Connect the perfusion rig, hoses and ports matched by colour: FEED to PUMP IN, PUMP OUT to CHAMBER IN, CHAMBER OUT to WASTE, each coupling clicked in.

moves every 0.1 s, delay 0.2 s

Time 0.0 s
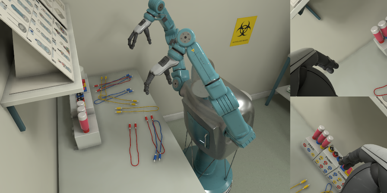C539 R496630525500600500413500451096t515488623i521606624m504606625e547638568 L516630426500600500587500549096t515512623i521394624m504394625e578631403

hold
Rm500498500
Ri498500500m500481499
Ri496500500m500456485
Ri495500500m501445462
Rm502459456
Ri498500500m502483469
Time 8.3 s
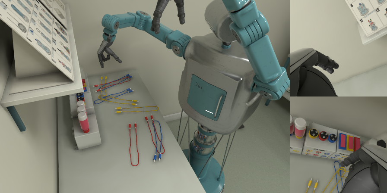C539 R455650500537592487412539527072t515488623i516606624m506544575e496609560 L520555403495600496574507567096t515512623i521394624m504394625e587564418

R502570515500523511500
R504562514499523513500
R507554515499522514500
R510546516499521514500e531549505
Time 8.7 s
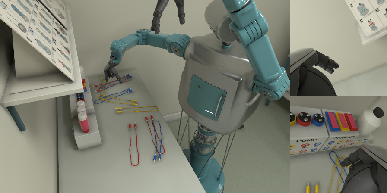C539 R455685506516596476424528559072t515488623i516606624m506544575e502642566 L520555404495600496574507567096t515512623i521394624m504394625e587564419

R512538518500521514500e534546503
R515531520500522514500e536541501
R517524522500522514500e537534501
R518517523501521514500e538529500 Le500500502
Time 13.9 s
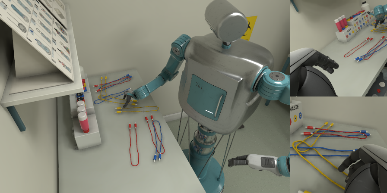C539 R466732518447585496492500600047t515504623i515589624m506544574e543691547 L601681365491593537598515486096t515512623i521394624m504394625e689624372

hold
hold
R491507501
R483513502500499500500
R481515501
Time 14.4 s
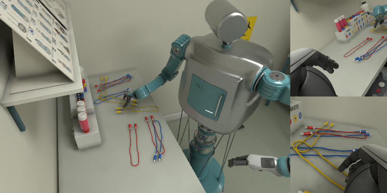C539 R465733518447585496492500600047t515504623i515589624m506544574e543691547 L601681365491592537598515486096t515512623i521394624m504394625e689624372

R484514500
R489510499
R493507499
R496503499
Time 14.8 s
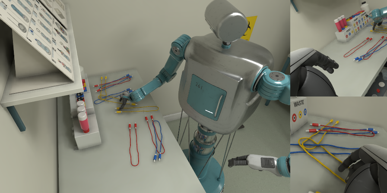C539 R459738518447585496491500600047t515504623i515589624m506544574e540692544 L601681365491592537598515486096t515512623i521394624m504394625e689624372

hold
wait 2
R499502500500501500500t501503496i500494492
R498504500500503500500t501508489i501489484
R497505500500503500500t501511484i501489485
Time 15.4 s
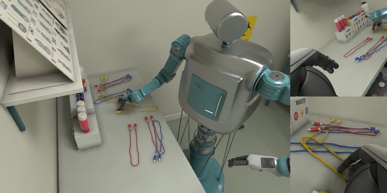C539 R458739518447585495491500600047t515504623i515589624m506544574e539692543 L601681365491592537598515486096t515512623i521394624m504394625e689624372

R497505501500503500500t501511487i501491492
R498505501500503500500t501511493i500495498
R498505501500504500500t500505498i500495500
R498504500500504500500t500504500
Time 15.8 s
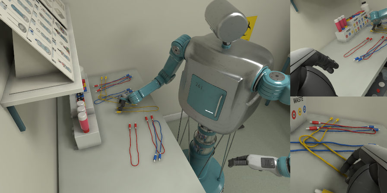C539 R456741518447585498496500600026t517517608i517574608m506544574e538694540 L601681365491592537598515486096t515512623i521394624m504394625e689624372

R497504501500503500500t500501500
R499503501500503500500t500501500i500499500
R500501501500503500500t500499500
Rt500501499i501496499m500500499
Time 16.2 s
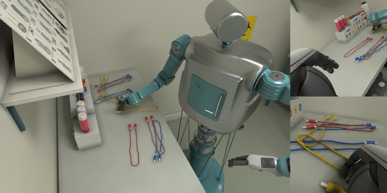C539 R456743519447585500500500600020t517522607i517571608m506544574e537694538 L601681365491592537598515486096t515512623i521394624m504394625e689624372

R499500500500501500500t500501500i500499500m501500500
Ri500501500m500500501
R500500500m500500501
hold
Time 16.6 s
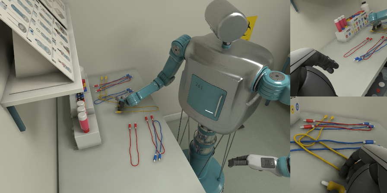C539 R455743519447585502503500600018t517523606i517568607m507544574e536695537 L601681365491592537598515486096t515512623i521394624m504394625e689624372

hold
hold
R501495500t500497500i500503500e498499504
R502490500t499492500i499508500
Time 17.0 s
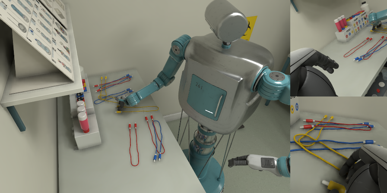C539 R455743519447585502503500600019t517523607i517570608m506544575e536695537 L601681365491592537598515486096t515512623i521394624m504394625e689624372

R507485502t498487508i498513508
R513481503t499486514i499513515
R519481505500501500500t499488514i499508513
R522483505i500505507e521502504
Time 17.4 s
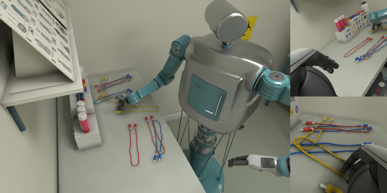C539 R457740519447585502503500600030t516516609i516578610m506544575e537694539 L601681365491592537598515486096t515512623i521394624m504394625e689624372

R519488505t500498503e520503501
R513493503t500500501
R506497502
hold
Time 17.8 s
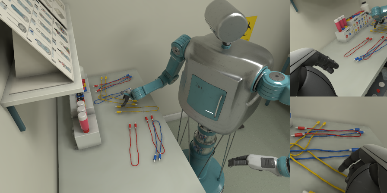C539 R466732522447585502504500600047t515505623i515589624m506544575e545694542 L601681365491592537598515486096t515512623i521394624m504394625e689624372

hold
hold
R493507500500501500500
R486513500500502500500
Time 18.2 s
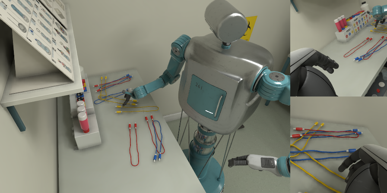C539 R466732522447585502504500600047t515505623i515589624m506544575e545694542 L601681365491592537598515486096t515512623i521394624m504394625e689624372

R483515500
R484514501
R488511501
R493507501
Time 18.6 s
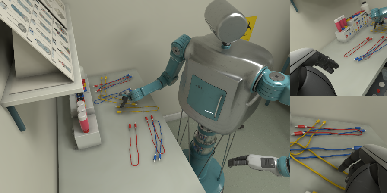C539 R460737522447585503506500600047t515505623i515589624m506544575e541695539 L601681365491592537598515486096t515512623i521394624m504394625e689624372

R497503500
hold
hold
R500500500
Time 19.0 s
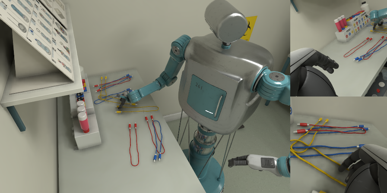C539 R458739522447585503506500600047t515505623i515589624m506544575e540695538 L601681365491592537598515486096t515512623i521394624m504394625e689624372

hold
R499501500t500503496i500494492
R498503500500502500500t501508488i501489484
R498505500500503500500t501511484i501489485
R497505500500503500500t501511488i501491492
R497505500500503500500t501511494i501495498
R497504500500504500500t500503498i501495500
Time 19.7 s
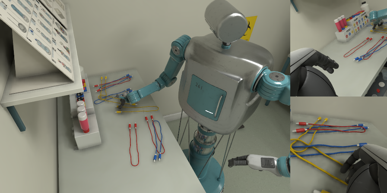C539 R458741522447585504509500600030t516515610i516576608m506544575e540696537 L601681365491592537598515486096t515512623i521394624m504394625e689624372

R498504500500504500500t500503499
R498504500500503500500
R499504500500503500500
R499502500500503500500t500499500
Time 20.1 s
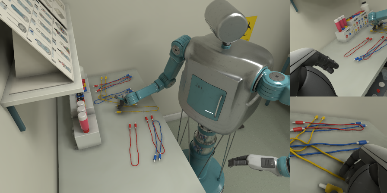C539 R456743522448585507514500599020t516522606i517571608m506544575e538697533 L601681365491592537598515486096t515512623i521394624m504394625e689624372

R500501500500503500500t500502499i500495498m500500498
Rt500507498i501490497m500500497
Rt501512497i502487495m500500497
Rt500499501i499504502m500500501
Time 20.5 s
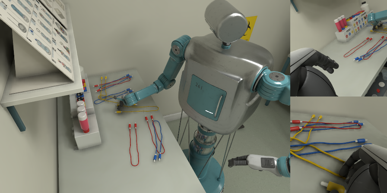C539 R456743522448585509518500598015t516524605i518566606m506544573e537697531 L601681365491592537598515486096t515512623i521394624m504394625e689624372

hold
Rt500494502
Ri499504501
R501500499t501504500i501495500
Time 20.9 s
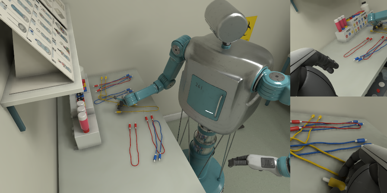C539 R456743522448585509518500598016t517525606i517568607m506544574e537697531 L601681365491592537598515486096t515512623i521394624m504394625e689624372

R502500498i501495500
R502500496t501504500i501495500
R502500495500499500500t500503500i500495500
R502500496i500495500
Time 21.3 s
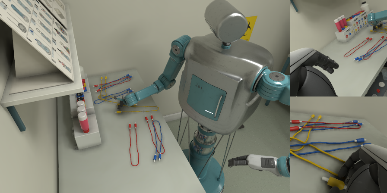C539 R457743522448585509518500598011t518528606i518564608m506544574e537697531 L601681365491592537598515486096t515512623i521394624m504394625e689624372

Rt500502500i500495500
Rt500503500i501495500
Rt500504500i500495500
Rt500504500i501495500
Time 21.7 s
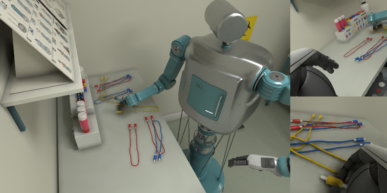C539 R457743520448585509517500599005t518531606i518558608m506544574e538697531 L601681365491592537598515486096t515512623i521394624m504394625e689624372

Rt500500499i500499499
R500497500t501504497i501495496m500500498e497498503
R500492500t501508495i501492494m500500497
R500486500t501510495i502491494m500500497
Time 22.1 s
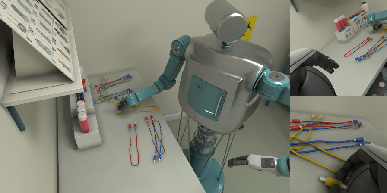C539 R457743520448585509517500599003t518532606i519556608m506544573e537697531 L601681365491592537598515486096t515512623i521394624m504394625e689624372

R500481500t500505497i501494496m500500497e504502495
R500483500t500503498i501495497m500500497e505503493
Rm500500497e503502495
Rm500500497
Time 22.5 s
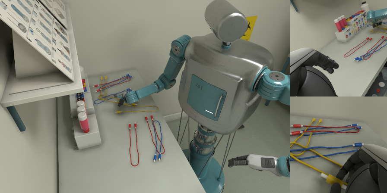C539 R457737520448585509517500599002t518534606i518557608m506544570e538697531 L601681365491592537598515486096t515512623i521394624m504394625e689624372

Rm500500497
hold
R501500501t499502498m500500497
R507502507
R514506513
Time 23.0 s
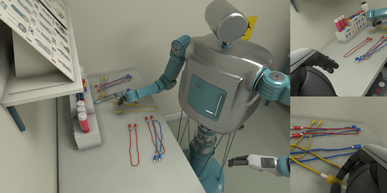C539 R458736521448585509517500599002t518534606i518557608m507544565e539697530 L601681365491592537598515486096t515512623i521394624m504394625e689624372

R515509513m500501499
R512511509
R506512505
R502511502
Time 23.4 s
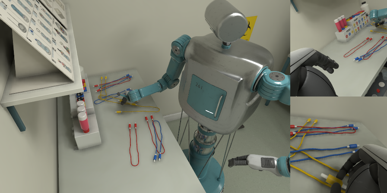C539 R463739525448585509517500599002t518534606i518557608m507545563e545697534 L601681365491592537598515486096t515512623i521394624m504394625e689624372

R500507500
hold
hold
hold
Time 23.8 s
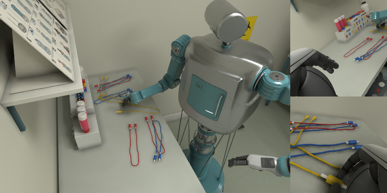C539 R463742526448585509517500599002t518534606i518557608m507545563e545697534 L601681365491592537598515486096t515512623i521394624m504394625e689624372

R500501500t500501499i501497498
Rt501500500i500499500
Rt500499500i500501500
Rt500498500i500502500
Rt500497500i500503499
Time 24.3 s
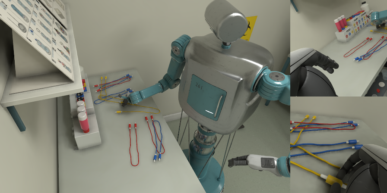C539 R463742526448585509517500599003t519533606i518558608m507545563e545697534 L601681365491592537598515486096t515512623i521394624m504394625e689624372

R500499500t499495500i499506499m500499502
R502496500i499506500m500499506
R505493500t499498500m500498507
R509489499m500499507
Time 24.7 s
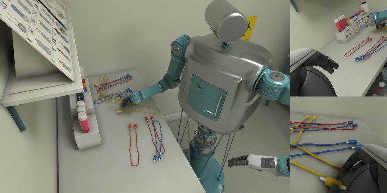C539 R463742525448585509517500599010t518528606i518563607m507544565e546697534 L601681365491592537598515486096t515512623i521394624m504394625e689624372

R510487498m500500505
R509488498e510502497
R507491498m500501502e510502494
Re506501495
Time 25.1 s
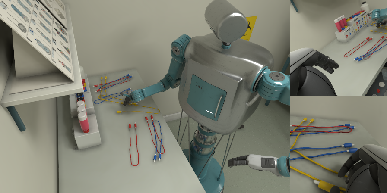C539 R467737525448585509517500599011t517528606i517565608m507543573e549698534 L601681365491592537598515486096t515512623i521394624m504394625e689624372

hold
hold
hold
R500500499
R499501497500501500500
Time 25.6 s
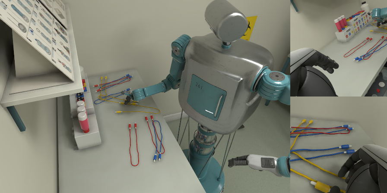C539 R468736525448585509517500599011t517528606i517565608m507544574e550698533 L601681365491592537598515486096t515512623i521394624m504394625e689624372

R499502496
R499502497
R499502498
hold
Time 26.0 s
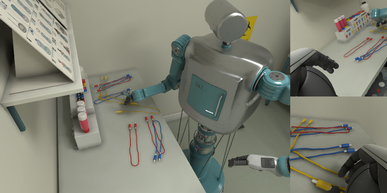C539 R468736524448585509518500598011t517528606i517565608m507544574e550698532 L601681365491592537598515486096t515512623i521394624m504394625e689624372

hold
hold
R496505501
R492511502
R490513503
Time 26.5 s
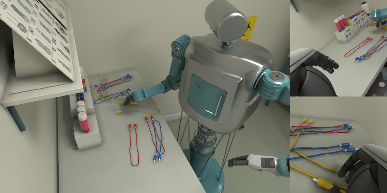C539 R467737523448585509518500598011t517528606i517565608m507544574e549698531 L601681365491592537598515486096t515512623i521394624m504394625e689624372

R491512502
R493509501500499500500
R495506501
hold
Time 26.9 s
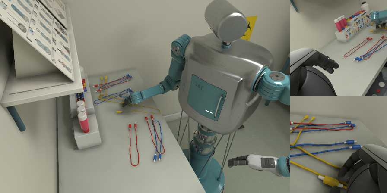C539 R464742524448585509518500598011t517528606i517565608m507544574e547698530 L601681365491592537598515486096t515512623i521394624m504394625e689624372

hold
hold
Rt500505500i500495500
R501500500500499500500
Ri500495500
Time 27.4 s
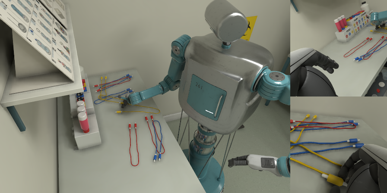C539 R463743524448585509517500599010t517529606i518564608m507544574e546698530 L601681365491592537598515486096t515512623i521394624m504394625e689624372

Ri500495500
Rt500501500i500495500
Rt501502500i501495500
Rt500501500i500499499
